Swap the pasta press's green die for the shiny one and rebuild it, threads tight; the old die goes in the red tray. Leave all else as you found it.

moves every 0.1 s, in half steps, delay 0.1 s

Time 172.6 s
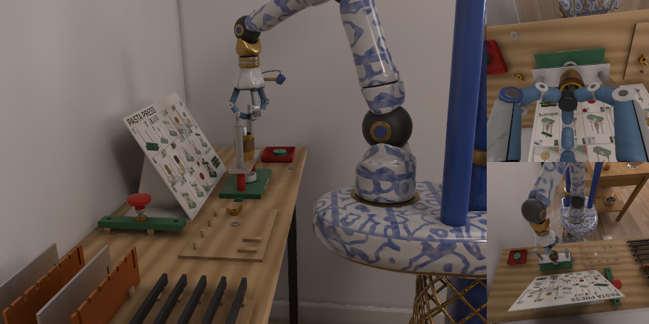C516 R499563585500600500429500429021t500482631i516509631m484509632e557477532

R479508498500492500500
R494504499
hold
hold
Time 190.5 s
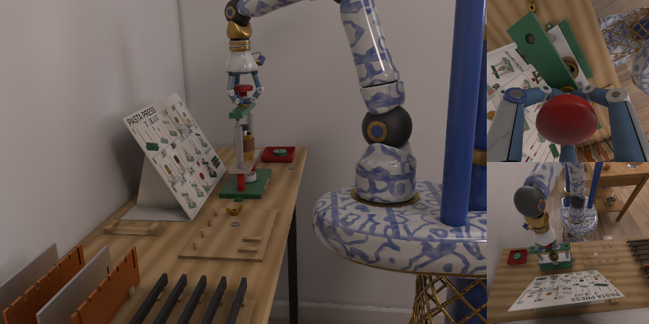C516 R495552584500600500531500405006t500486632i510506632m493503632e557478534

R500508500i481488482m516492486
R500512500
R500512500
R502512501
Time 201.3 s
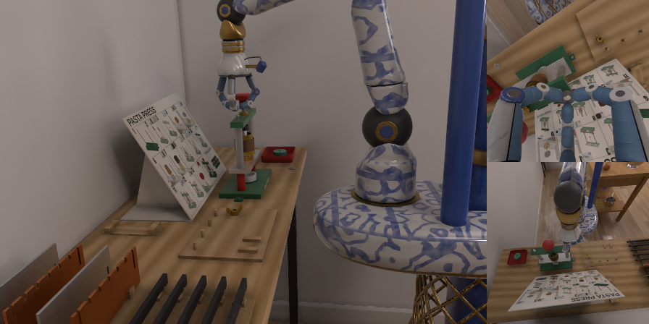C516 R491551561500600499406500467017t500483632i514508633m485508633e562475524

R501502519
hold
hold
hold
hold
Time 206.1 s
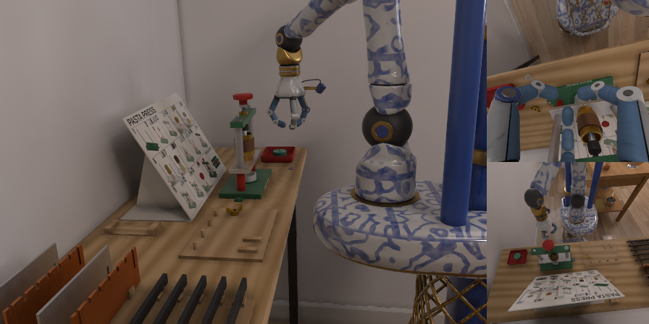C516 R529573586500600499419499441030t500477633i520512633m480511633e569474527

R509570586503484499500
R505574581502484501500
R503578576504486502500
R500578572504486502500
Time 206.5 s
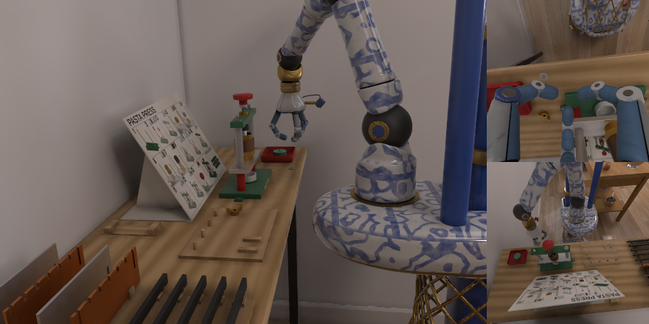C516 R531587604500600498427499432030t500477633i520512633m480511633e554480541

R501570564503488499500
R499556549502490501500
R499536531502494501500
R500516513
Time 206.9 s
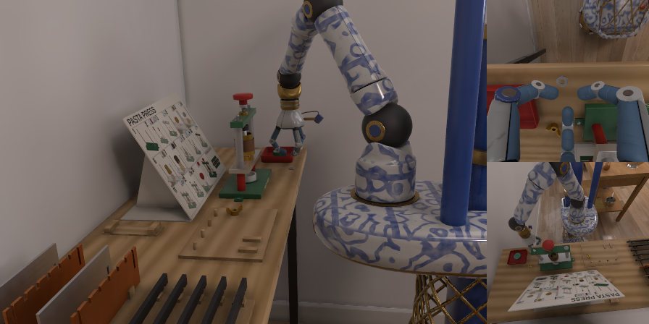C516 R532601617500600499433500426030t500477633i520512633m480511633e546489556

R498504504
hold
hold
hold
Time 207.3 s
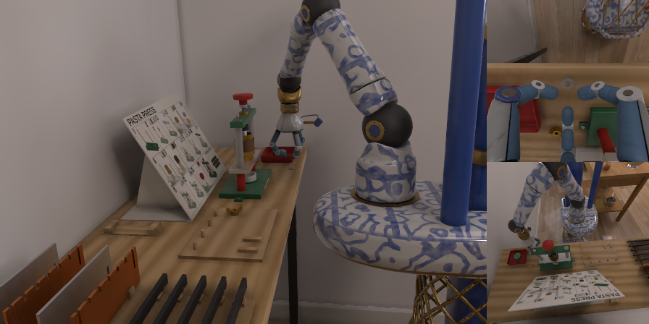C516 R531603619500600499434500425030t500477633i520512633m480511633e545490558

R498520499
R496540498e484518514
R498542499e484518514
R497532501502500501500
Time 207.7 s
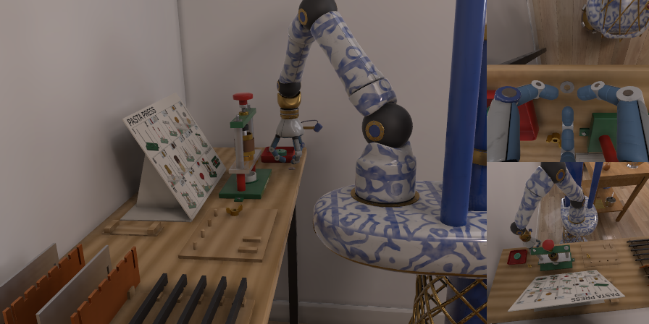C516 R531609619500600499434500425030t500477633i520512633m480511633e544492559

R500526500
R500524500
R500514500
hold
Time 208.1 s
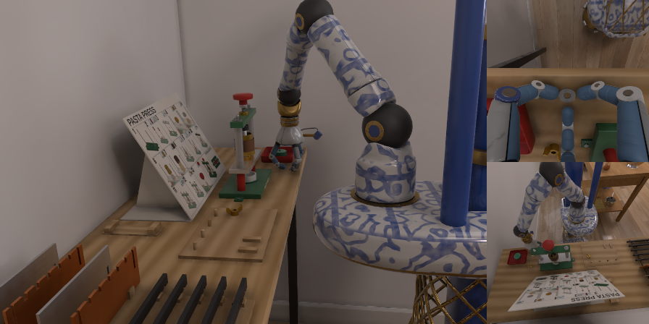C516 R531614619500600500434500425030t500477633i520512632m480511632e542495562

Rt500504500i496497500m504498500
hold
Rt500504500m504498500
R501504498t500503500i496498500m504498500
Rt500503501i497498501m504498501
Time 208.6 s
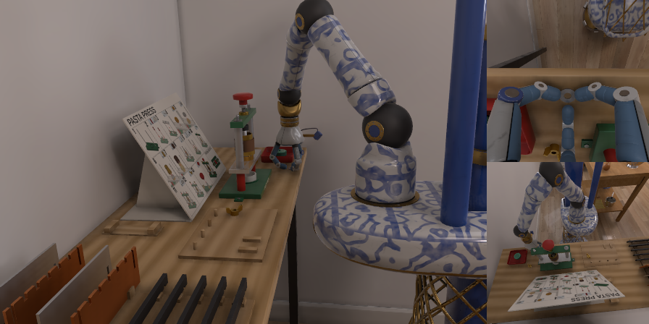C516 R531614619500600500434500425022t500481632i516509632m484510632e542495562

Rt500498501i501500501m504498501
Rm504498500
Rt500500499i499499500m501499500
Rt500503499i496498498m503498498
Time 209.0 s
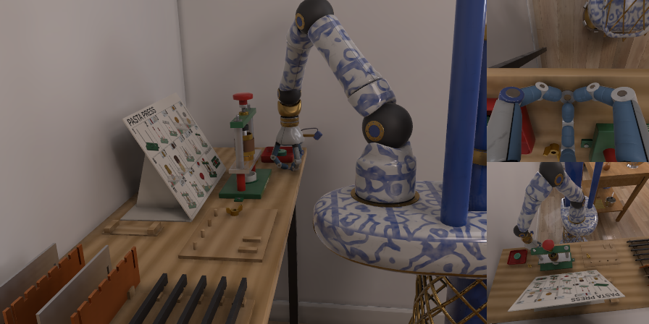C516 R531614619500600500434500425018t500481632i515508632m487507632e542495562

Rt500504499i495498498
Rm504498498
Ri495497498
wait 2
R500496500
R500488500
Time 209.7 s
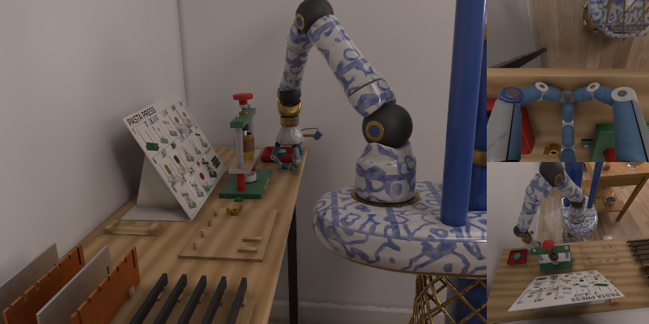C516 R531614619500600500434500425017t500481632i515509632m488507632e542495562

R500482500
R500476500
R500460500500496500500
R500440500500492500500
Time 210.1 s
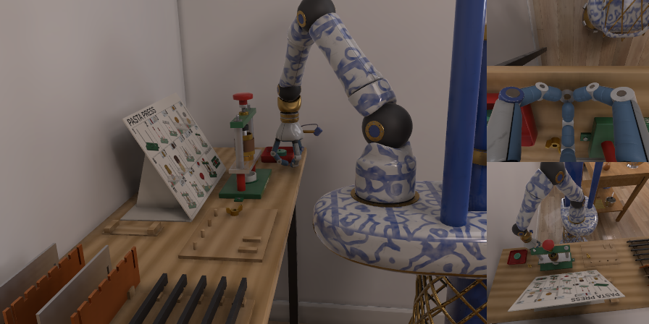C516 R531610619500600500434500425017t500481633i515508633m488507633e543493560

R500416500500486500500
R500398500498482499500
R501388498498480499500
R498386499500480500500
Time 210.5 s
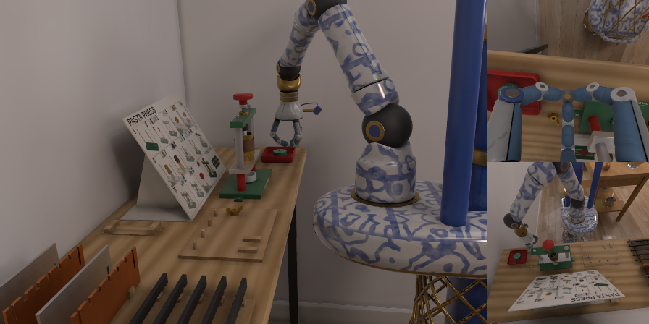C516 R531591619500600500442500418017t500481633i515508633m488507633e548487553

R489386494500478500500
R476390490498478499500
R456402481498478499500
R435414473498478499500
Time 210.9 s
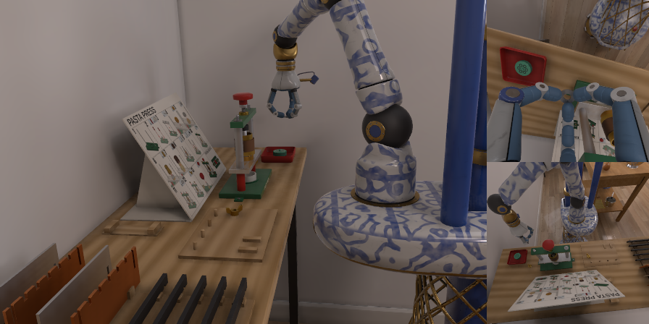C516 R528568617500600500456500410017t500481633i515508633m488507633e555481546

R418428466500480500500
R411440463500480500500
R409452462498478499500
R417462464498480499500
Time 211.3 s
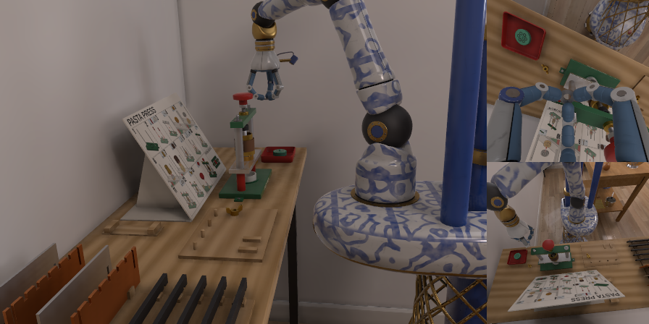C516 R511553611500600501470501405017t500481633i515508633m488507633e553481542

R437484474499484502500
R460504481499490502500e479506496
R480510492
R492504498499498502500
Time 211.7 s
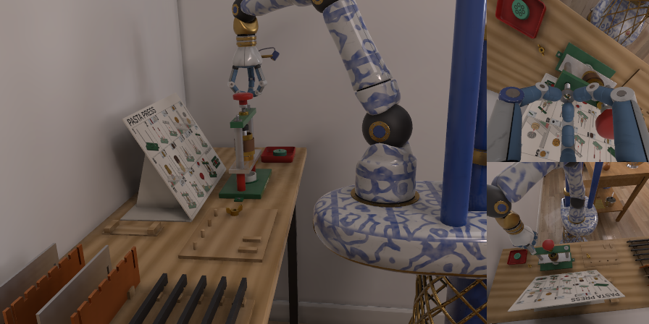C516 R499550605500600500480500402017t500481633i515508633m488507633e548482541

R500500500
hold
R500502500
R502510501
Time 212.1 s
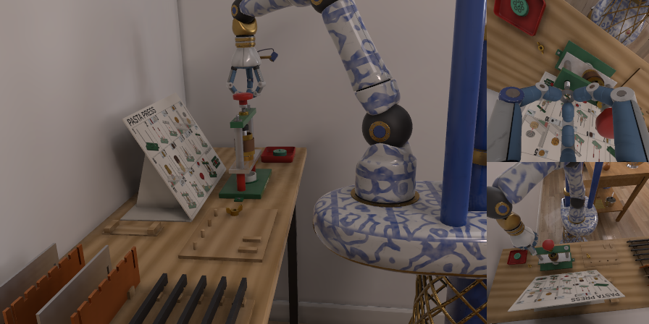C516 R499551605500600500480500402017t500481633i515508633m488507633e548482541

R504520502
R502522501
R502520501
R501518498
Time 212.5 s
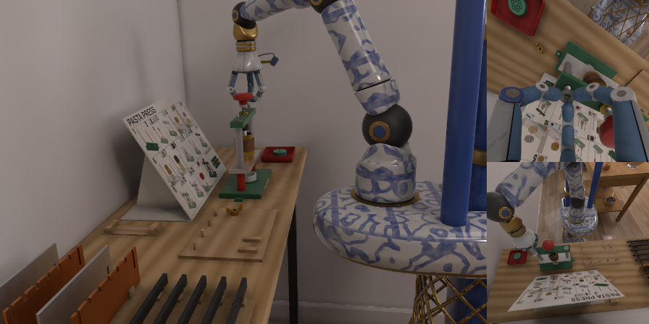C516 R499554606500600500480500402017t500481633i515508633m488507633e548482542

R500516500
R500510500501500498500
hold
hold
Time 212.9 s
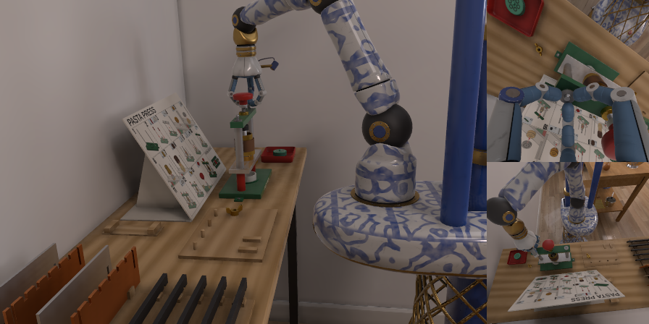C516 R499557606500600500480500402017t500481633i515508633m488507633e547483542

hold
R500506500
R500512500
R500514500
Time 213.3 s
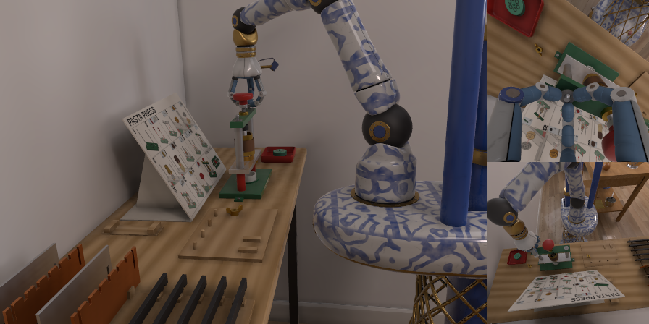C516 R499558605500600500480500402017t500481633i515508633m488507633e547483542

R500512500
hold
R500502500
hold
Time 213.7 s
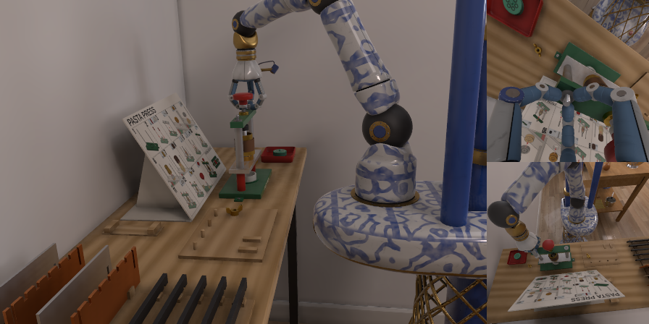C516 R499560605500600500480500402017t500482633i515508633m488508633e547483542

hold
Rt500502499i497499499m501499499
Rt500500499i499500500m500499500
Rt500499500i501500500m499500500
Rt500498500i502501500m498501500
Rt500497500i503502500
Rt500496500i504502500m497502500
Rt500494500i506503500m492505500
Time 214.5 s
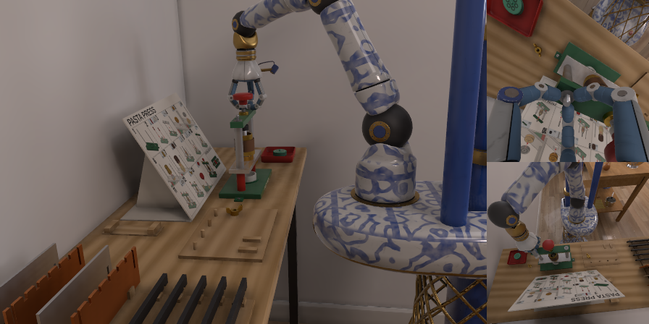C516 R499560605500600500480500402019t500480632i516509632m487508632e547483542

Ri505503501m492505501
Rt500496501i505503501m492504501
Rm494503501
R501490503t500500501
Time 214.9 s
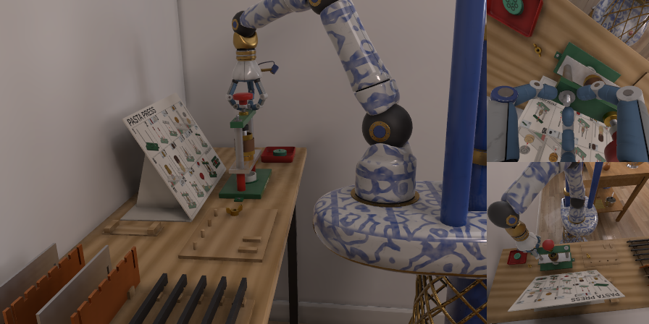C516 R499560605500600500480500402032t500475632i520512632m480512632e547483542

R503468506500502500500t500502500i500501500m499500500
R510450519500506500500t500505499i497499499m503498499
R522444536500512500500t500506497i494497497m507496497
R528458546500516500500t500500499i500499500m501500500
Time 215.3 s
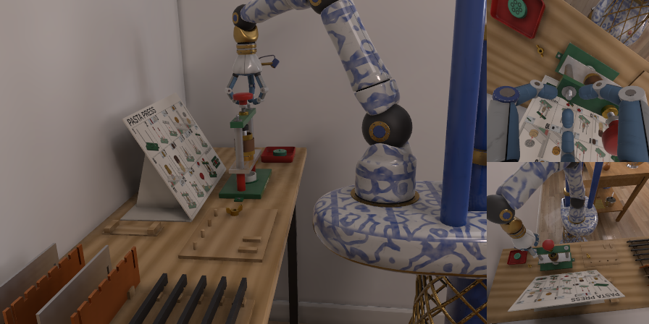C516 R500554607500600500478500402034t500476633i522513632m477513633e547483542

R526482545500520500500t500501499i498499499m502499499
R520516535500524500500t500498502i501501502m499500502
R514550525500524500500t500500501i498499500m502499500
R509572514500524500500t500499501i501500501m500500501
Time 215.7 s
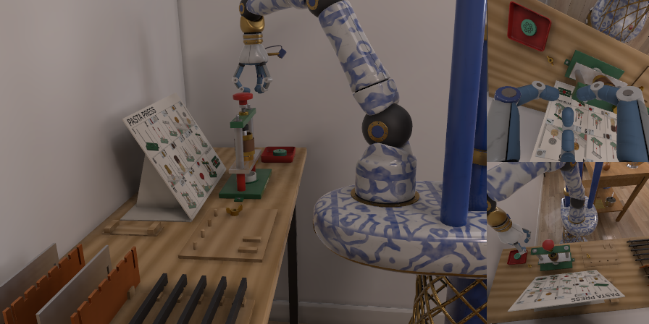C516 R505550616500600500464500407029t500478632i519511631m480511632e547485547

R503584506500522500500
R501580503502518501500
R500564500502514501500
R501540498
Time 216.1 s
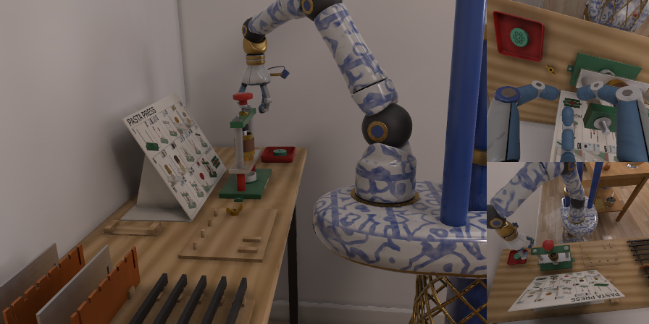C516 R506567618500600500450500413029t500477632i520511632m481511632e544487549

R500516500500504500500
hold
hold
hold
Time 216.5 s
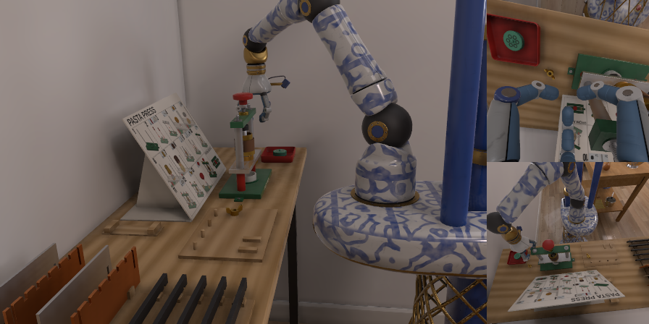C516 R506572618500600500446500416029t500477632i520511632m480511632e543487550

Rt500498502i502501502m498501502
Rt500487510i513508511m487508511
Rt500464516i531518516m468518516
Rt500449512i544526512m456526512
Ri540523504m460523504
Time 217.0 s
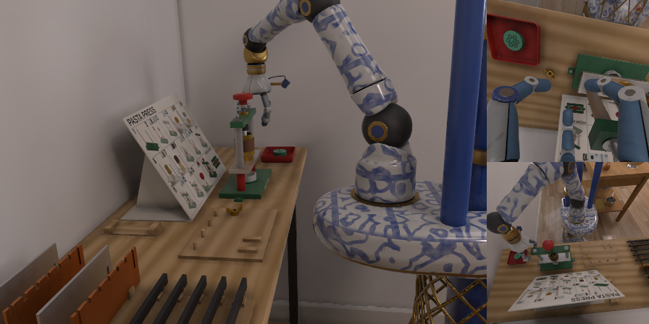C516 R506572618500600500446500416073t500455646i538522646m461522646e543487550

hold
Rt500488498
hold
Rt500497499
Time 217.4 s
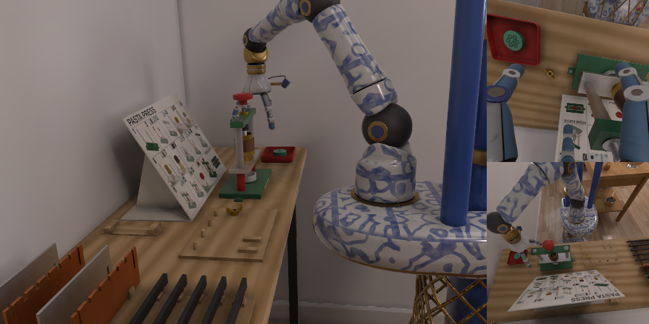C516 R506572618500600500446500416142t500421647i571541647m429541647e543487550

R501502503t500504500i496498500m504498500
R505504507500502500500t500505500
R507506513500506500500t500505500
R506506514500510500500t500503499i497498499m503498499
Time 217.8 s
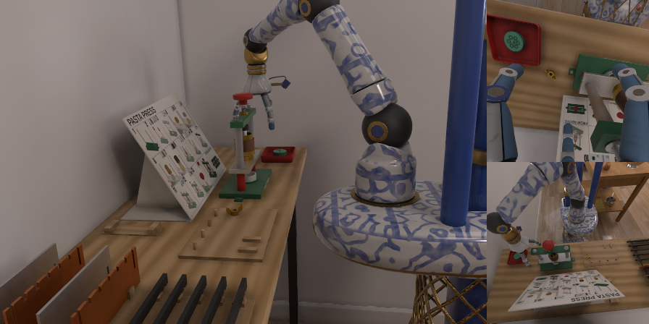C516 R507572619500600500446500416139t500423647i567539647m433539647e543488550

R504506513500514500500t500503500i497498500
R504506513500514500500t500502500i497498500m503498500
R504508513500514500500t500503500i496498500m504498500
R504510513500514500500t500503500i496498500m504498500
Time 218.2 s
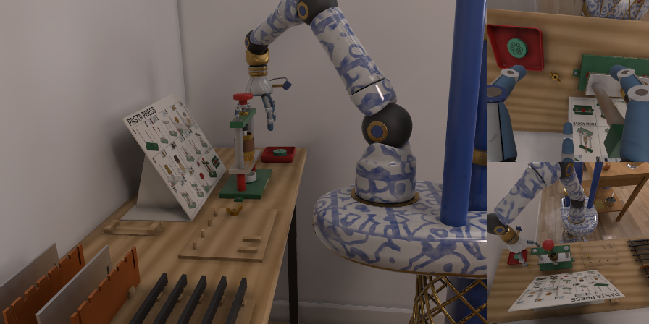C516 R508574622500600500438500422132t500426647i564537647m436537647e542489552

R502510513502514501500t500503500i496498500m504498500
R500508513502512501500t500503500i497498500m504498500
R500508513500514500500t500507500i497498500m504498500
R500510513500514500500t500503500i497498500m504498500
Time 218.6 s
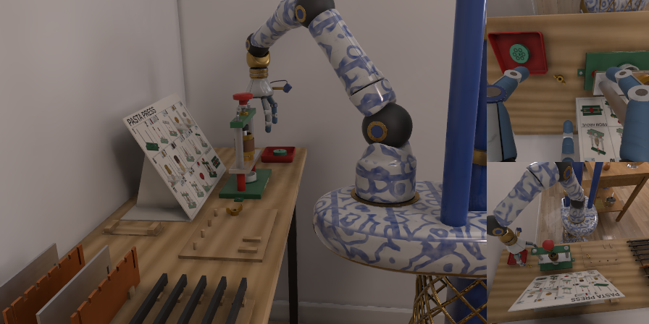C516 R508576625500600500430500428121t500431647i559534647m441534647e541490554

R500512513500514500500t500506500i496498500m504498500
R499510511500514500500t500501500i496498500m504497500
R498510512500514500500t500507500i496498500m504497500
R496512512500512500500t500502500i496498500m504497500
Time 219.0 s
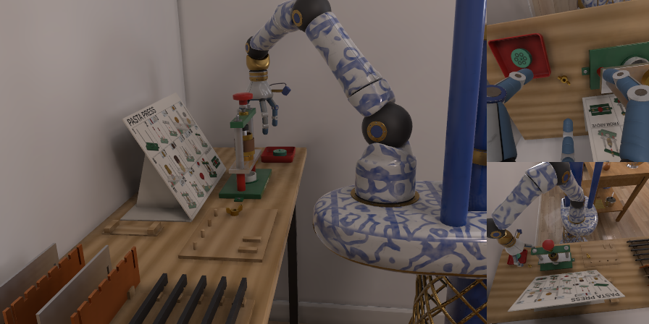C516 R508578627500600500423500436111t500436647i555532647m446532647e539493556

R497512510500512500500t500507500i496498500m504498500
R497512510500514500500t500501500i496498500m504498500
R497512510502514501500t500506500i496497500m504498500e485512503
R495512509502514501500t500501500i496497500m504498500e486510502
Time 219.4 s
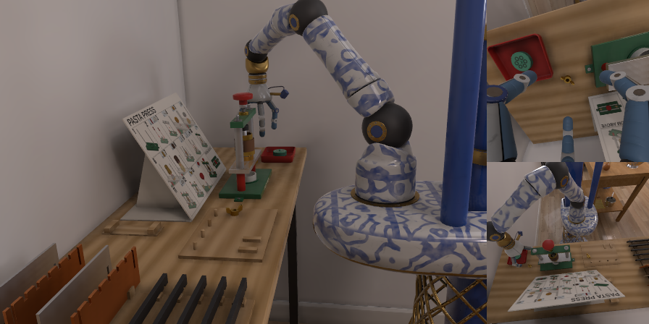C516 R508581630500600500417500444101t500441647i551530647m450529647e538495558

R495512506500514500500t500507500i496497500m504497500
R495514506500514500500t500502500i496498500m504497500
R495516506500514500500t500507500i496498500m504497500
R495514504500512500500t500506500i496498500m504498500
